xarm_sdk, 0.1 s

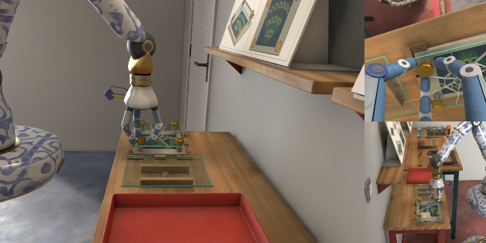R 436 73 52, 0 0 -100, 71 70 0, 35, tips 0 -26 146, 22 13 147, -22 13 147. Base. Camera 462 -717 342, 11 95 -29, 99 -10 6
arm.set_servo_cartesian([435.6, 73.4, 52.4, 179.8, -0.2, 134.8])
arm.set_gripper_position(208)
arm.move_thumb(0.0, -25.6, 146.2)
arm.move_index(21.6, 12.7, 146.7)
arm.move_middle(-22.0, 12.7, 146.7)
base.move(0.0, 0.0, 0.0)

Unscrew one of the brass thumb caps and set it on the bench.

arm.set_servo_cartesian([435.6, 73.4, 52.2, 180.3, 0.0, 105.3])
arm.set_gripper_position(209)
arm.move_thumb(0.0, -24.9, 146.6)
arm.move_index(21.8, 12.6, 146.7)
arm.move_middle(-21.7, 12.7, 146.9)
base.move(0.0, -0.1, 0.0)
